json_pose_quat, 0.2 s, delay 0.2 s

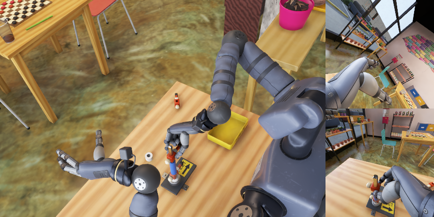R 395 95 196, 2 56 -83, 100 -4 0, 10, tips 15 28 124, 15 61 125, 7 44 73, -10 41 64, -21 39 58. L 557 298 401, 90 -44 -4, -44 -90 2, 96, tips 15 12 123, 21 -106 124, 4 -106 125, -13 -107 122, -28 -104 102. Camera 53 530 1082, 41 -50 -76, -84 -54 -10
{"right": {"position": [0.395, 0.095, 0.196], "rotation": [0.203, -0.688, -0.664, -0.211], "gripper": 0.010, "thumb": [0.015, 0.028, 0.124], "index": [0.015, 0.061, 0.125], "middle": [0.007, 0.044, 0.073], "ring": [-0.010, 0.041, 0.064], "little": [-0.021, 0.039, 0.058]}, "left": {"position": [0.557, 0.298, 0.401], "rotation": [0.164, 0.705, -0.158, 0.672], "gripper": 0.096, "thumb": [0.015, 0.012, 0.123], "index": [0.021, -0.106, 0.124], "middle": [0.004, -0.106, 0.125], "ring": [-0.013, -0.107, 0.122], "little": [-0.028, -0.104, 0.102]}}

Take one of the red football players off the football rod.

{"right": {"position": [0.396, 0.094, 0.278], "gripper": 0.000, "thumb": [0.017, 0.046, 0.119], "index": [0.018, 0.042, 0.118], "middle": [0.007, 0.044, 0.069], "ring": [-0.010, 0.041, 0.060], "little": [-0.021, 0.040, 0.055]}, "left": {"position": [0.556, 0.298, 0.401]}}
